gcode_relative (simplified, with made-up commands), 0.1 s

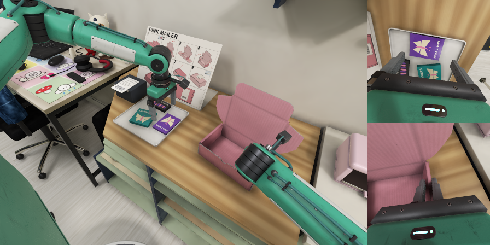R 636 -166 60, 68 -8 -73, -6 -100 5, 16. L 585 245 95, 0 -1 -100, -100 -10 0, 110. Base. Camera 201 -178 575, 55 46 -70, 65 -76 1

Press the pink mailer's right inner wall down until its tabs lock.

T1 G91 G1 X1.0 Y0.0 Z-8.6 A0.2 B0.3 C0.1 S15.3
